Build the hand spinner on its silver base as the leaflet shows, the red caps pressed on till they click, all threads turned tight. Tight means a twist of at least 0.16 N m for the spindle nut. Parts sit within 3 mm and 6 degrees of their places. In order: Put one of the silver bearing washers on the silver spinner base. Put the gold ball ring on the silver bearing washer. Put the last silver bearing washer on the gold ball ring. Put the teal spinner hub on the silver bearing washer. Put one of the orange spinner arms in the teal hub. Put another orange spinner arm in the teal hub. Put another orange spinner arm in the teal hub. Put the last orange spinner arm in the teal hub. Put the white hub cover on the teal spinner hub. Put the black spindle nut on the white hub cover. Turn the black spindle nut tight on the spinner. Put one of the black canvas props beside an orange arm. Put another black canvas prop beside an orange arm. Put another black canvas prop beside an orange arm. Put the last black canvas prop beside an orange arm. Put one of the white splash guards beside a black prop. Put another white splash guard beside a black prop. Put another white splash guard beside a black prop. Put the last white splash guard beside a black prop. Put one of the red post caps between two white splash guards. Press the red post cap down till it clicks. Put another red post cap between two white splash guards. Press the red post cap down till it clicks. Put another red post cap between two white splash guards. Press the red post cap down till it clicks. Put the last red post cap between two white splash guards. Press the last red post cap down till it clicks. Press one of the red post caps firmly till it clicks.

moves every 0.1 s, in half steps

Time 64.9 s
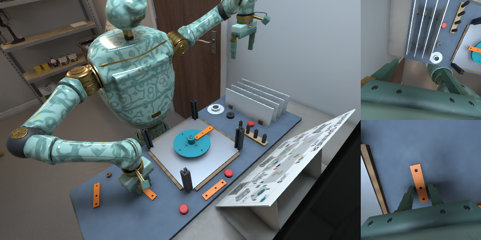C541 R442658337501600499436500423035e372585339 L555590459499600501422500437110e546556527

R498500501500500500464
hold
hold
hold
R500496500
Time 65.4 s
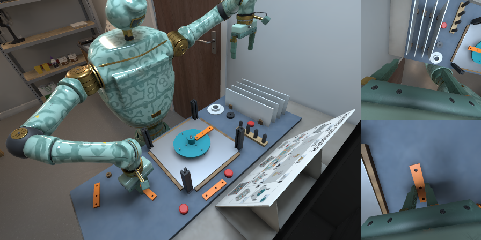C541 R442658337501600499436500423021e372585339 L555590459499600501422500437110e546556527

R501482502
R507462505500502500500
R532434520500504500500
R561412535500506500500
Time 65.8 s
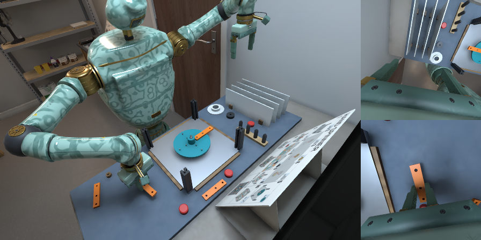C541 R445651338501600499435500424021e373582339 L555590459499600501422500437110e546556527

R589416550500508500500
R605436560500510500500
R612464566500512500500
R615486567500512500500
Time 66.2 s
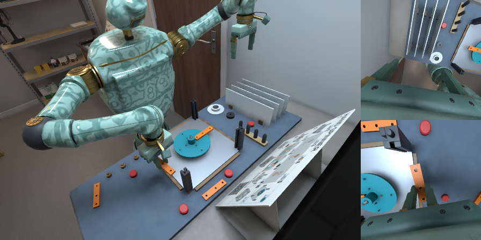C541 R466637350500600499429500429021e394577338 L555590459499600501422500437110e546556527

R615498567500512500500
R614500565499512498500
R608500563501510497500
R596504556501510497500
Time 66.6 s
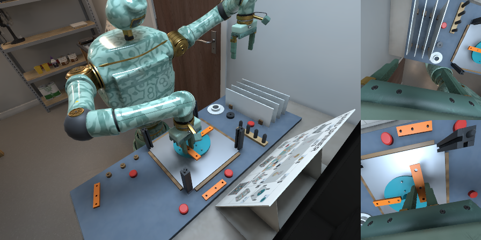C541 R490636364500600499424500435021e420578346 L556590459499600501422500437110e546556527

R566514539
R537526522499504498500
R515530508
R503526501
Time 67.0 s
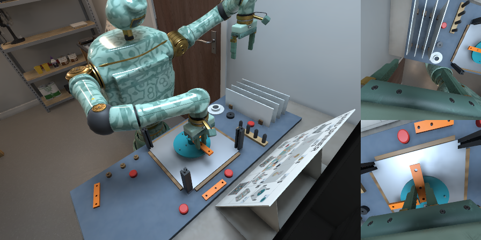C541 R499641370500600500421500438021e430581351 L555590459499600501422500437110e546556527

R499514498
hold
hold
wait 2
R498506501
